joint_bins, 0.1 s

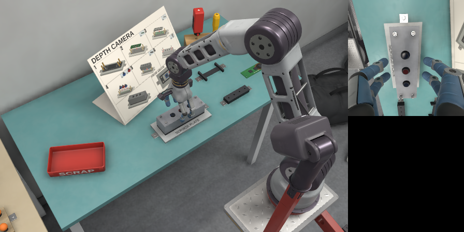R joints -14 24 114 0 42 15, 786 123 80, 1 0 -100, 100 -1 1, 75, tips 19 -45 146, 18 45 146, -18 45 147, -18 -45 146. Torso joints 333. Camera 92 653 1150, 50 -36 -79, -59 -81 0

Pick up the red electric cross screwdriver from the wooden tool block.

128 125 127 128 132 128 151 128 128 128 128 128 128 128 128 128 128 128 128 128
